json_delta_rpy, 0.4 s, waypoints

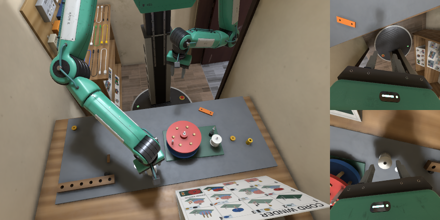R 647 -200 77, -1 1 -100, 29 -96 -1, 64. L 245 28 182, 0 0 -100, -55 -83 0, 44. Base. Camera 878 -198 851, -54 14 -83, 24 97 0

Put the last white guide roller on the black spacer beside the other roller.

{"right": {"position": {"x": -0.6, "y": -0.3, "z": -32.6}, "rotation": {"roll": 0.0, "pitch": -0.4, "yaw": 0.5}}, "left": {"position": {"x": -0.1, "y": 0.0, "z": 0.0}}, "base": {"forward": -0.1, "left": 0.1, "turn_left": 0.0}}
